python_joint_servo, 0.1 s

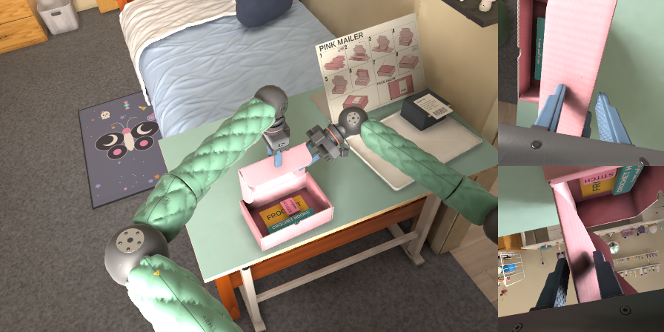R joints 48 24 -39 80 102 -73 118, 897 -27 154, -4 91 -42, -100 -4 -1, 31. L joints 93 26 -94 83 92 -88 148, 885 51 226, 0 1 -100, 100 2 0, 38. Torso joints 753. Base. Camera 123 327 1129, 64 -16 -75, -36 -93 -10
right.servo_j([0.846, 0.419, -0.674, 1.391, 1.773, -1.276, 2.062])
right.gripper.move(0.031)
left.servo_j([1.619, 0.456, -1.633, 1.454, 1.607, -1.535, 2.585])
left.gripper.move(0.038)
torso.move(0.753)
base.move(0.000, 0.000, 0.000)

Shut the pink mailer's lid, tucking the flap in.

right.servo_j([0.827, 0.451, -0.661, 1.426, 1.772, -1.268, 2.088])
right.gripper.move(0.069)
left.servo_j([1.616, 0.458, -1.634, 1.455, 1.606, -1.531, 2.583])
